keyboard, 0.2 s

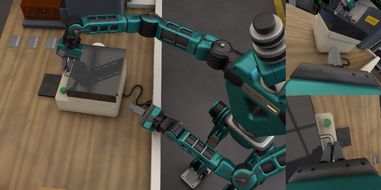R -290 1147 870, -26 94 -23, -96 -23 14, 12. L -13 1209 718, -77 20 61, 54 -32 78, 0. Camera 1303, 2 84 54, 100 -2 0

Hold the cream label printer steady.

R> d11 s1 x12
